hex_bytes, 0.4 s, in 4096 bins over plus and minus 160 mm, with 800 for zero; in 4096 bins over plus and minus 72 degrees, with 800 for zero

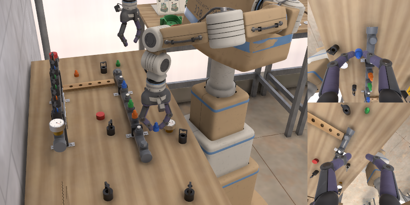R -91 659 1432, 0 100 0, 72 0 69, 35, tips 0 -27 146, 0 25 146. L 13 740 959, 1 100 0, -97 1 -25, 17, tips 0 16 146, 0 -17 146. Base. Camera 840, 0 56 83, 100 -1 0

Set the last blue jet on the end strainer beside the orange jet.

80D807803800800800B748008008008008008005929FE7F9800800800FD88007EF7F480082C7F1800800800
